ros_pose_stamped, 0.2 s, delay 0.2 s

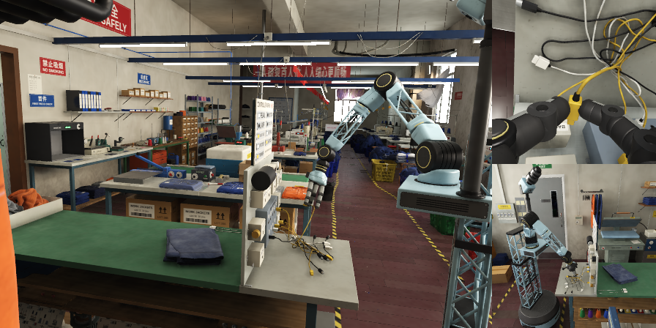R 644 -95 218, 18 32 -93, -48 85 20, 8, tips 0 -16 175, 30 94 176, 0 15 177, -30 95 176. Base. Camera 7 1655 702, 50 -85 -15, -86 -51 3
pose: {position: {x: 0.6438, y: -0.0951, z: 0.2183}, orientation: {x: -0.236, y: 0.954, z: 0.137, w: 0.126}}
gripper: {position: 0.0076}
thumb: {thumb_x: 0.0000, thumb_y: -0.0163, thumb_z: 0.1752}
index: {index_x: 0.0303, index_y: 0.0944, index_z: 0.1759}
middle: {middle_x: 0.0000, middle_y: 0.0146, middle_z: 0.1766}
ring: {ring_x: -0.0303, ring_y: 0.0946, ring_z: 0.1759}
base: {forward: 0.0000, left: 0.0000, turn_left: 0.000}

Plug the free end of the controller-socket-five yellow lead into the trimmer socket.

pose: {position: {x: 0.6455, y: -0.1010, z: 0.2151}, orientation: {x: -0.199, y: 0.918, z: 0.324, w: 0.113}}
gripper: {position: 0.0000}
thumb: {thumb_x: 0.0000, thumb_y: 0.0032, thumb_z: 0.1663}
index: {index_x: 0.0303, index_y: 0.0945, index_z: 0.1759}
middle: {middle_x: 0.0000, middle_y: -0.0148, middle_z: 0.1612}
ring: {ring_x: -0.0303, ring_y: 0.0941, ring_z: 0.1764}
base: {forward: 0.0002, left: 0.0000, turn_left: 0.000}
